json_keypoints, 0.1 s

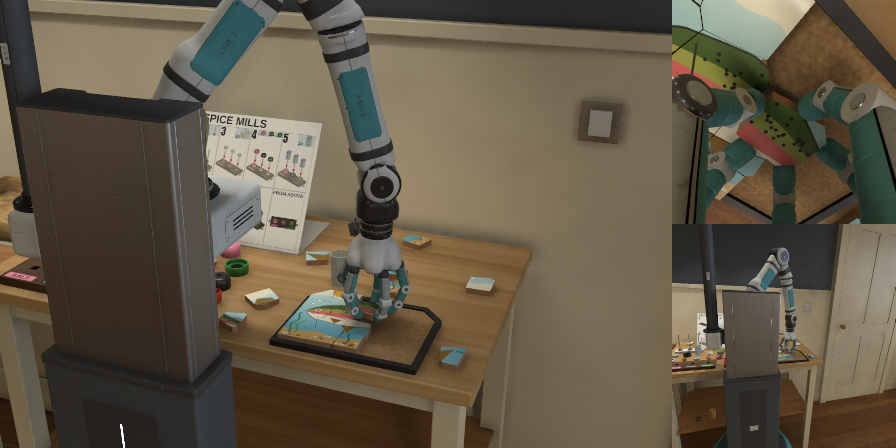R 212 -301 43, -2 4 -100, -21 -98 -3, 49, tips 0 -34 146, 28 -9 146, 19 27 146, -18 24 146, -28 -9 146. Base. Camera -1038 -728 781, 85 34 -40, 37 -93 -1
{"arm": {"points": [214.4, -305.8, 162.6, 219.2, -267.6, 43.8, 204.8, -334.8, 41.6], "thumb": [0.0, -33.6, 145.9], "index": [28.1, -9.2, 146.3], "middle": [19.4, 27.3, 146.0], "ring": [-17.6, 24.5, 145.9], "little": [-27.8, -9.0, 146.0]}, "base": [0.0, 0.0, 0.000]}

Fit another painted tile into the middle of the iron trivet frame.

{"arm": {"points": [215.2, -304.4, 157.0, 217.9, -274.6, 37.8, 207.2, -327.2, 36.5], "thumb": [0.0, -25.5, 143.1], "index": [14.7, -4.4, 140.6], "middle": [14.1, 16.5, 141.9], "ring": [-11.7, 17.4, 142.7], "little": [-14.9, -6.7, 141.0]}, "base": [0.0, 0.2, 0.000]}
